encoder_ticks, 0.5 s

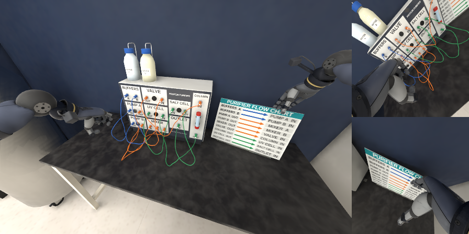R joints 116 54 -104 60 -82 78 -143, 631 -440 355, -11 33 -94, 87 -42 -25, 96, tips 15 -12 123, 21 106 124, 4 106 125, -12 106 122, -28 105 102. L joints 88 82 -73 114 88 -62 8, 502 346 293, 11 -1 -99, -90 42 -10, 21, tips 17 -22 106, 17 -72 108, 7 -43 74, -10 -40 66, -21 -39 59. Torso joints 715. Base. Head 4 34. Camera 130 6 625, 83 6 -56, 7 -100 0
3367,2660,859,2729,1115,2936,425,96,15,-12,123,21,106,124,4,106,125,-12,106,122,-28,105,102,3050,2980,1215,3341,3050,1346,2137,21,17,-22,106,17,-72,108,7,-43,74,-10,-40,66,-21,-39,59,715,0,0,2048,2093,2439

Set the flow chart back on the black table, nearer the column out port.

3373,2668,859,2741,1113,2938,430,96,16,-12,123,21,106,124,4,106,125,-12,107,122,-28,104,103,3052,2985,1217,3344,3059,1343,2129,21,16,-22,106,17,-72,107,7,-43,74,-10,-40,66,-21,-39,59,714,102,0,2047,2091,2440
